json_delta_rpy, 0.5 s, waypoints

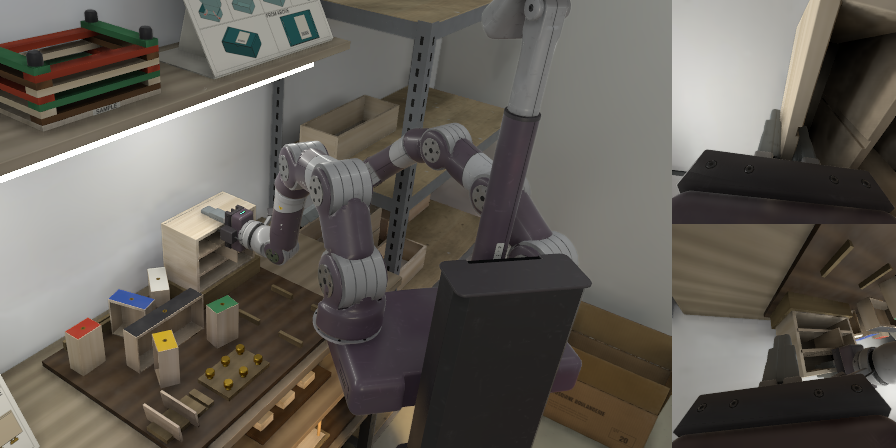R 569 179 173, 17 71 -68, -97 24 0, 0. L 546 418 213, 72 69 0, 0 0 -100, 13. Base. Camera -866 490 1042, 83 -23 -51, -22 -97 8

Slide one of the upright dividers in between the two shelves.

{"right": {"position": {"x": -0.2, "y": 0.0, "z": 0.0}}, "left": {"position": {"x": -0.7, "y": -0.2, "z": -0.4}, "rotation": {"roll": -0.1, "pitch": 0.1, "yaw": 0.0}, "grip": 0.30}, "base": {"forward": 0.0, "left": 0.2, "turn_left": 0.0}}
